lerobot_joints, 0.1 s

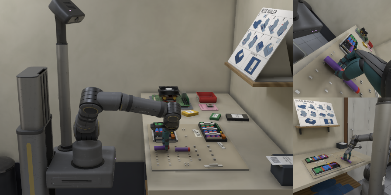R joints -95 -45 -98 101 -8 75 -93, 405 -66 34, 0 0 -100, 0 100 0, 13, tips 13 26 104, 20 52 106, 5 52 104. Torso joints 386. Base. Camera 264 -1561 668, 3 96 -27, 100 -3 1
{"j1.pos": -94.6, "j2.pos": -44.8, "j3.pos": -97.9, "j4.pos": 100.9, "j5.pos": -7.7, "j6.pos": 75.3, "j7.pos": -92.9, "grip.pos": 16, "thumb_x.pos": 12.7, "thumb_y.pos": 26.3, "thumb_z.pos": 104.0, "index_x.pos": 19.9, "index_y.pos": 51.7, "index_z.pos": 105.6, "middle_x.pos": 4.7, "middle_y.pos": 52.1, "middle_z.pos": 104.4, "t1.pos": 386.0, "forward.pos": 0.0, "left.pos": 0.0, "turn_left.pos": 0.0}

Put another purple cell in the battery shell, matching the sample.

{"j1.pos": -91.5, "j2.pos": -41.8, "j3.pos": -94.4, "j4.pos": 101.0, "j5.pos": -4.9, "j6.pos": 75.3, "j7.pos": -89.4, "grip.pos": 1, "thumb_x.pos": 14.2, "thumb_y.pos": 41.7, "thumb_z.pos": 98.6, "index_x.pos": 18.3, "index_y.pos": 42.5, "index_z.pos": 102.6, "middle_x.pos": 4.5, "middle_y.pos": 45.9, "middle_z.pos": 101.6, "t1.pos": 386.1, "forward.pos": 0.0, "left.pos": 0.0, "turn_left.pos": 0.0}
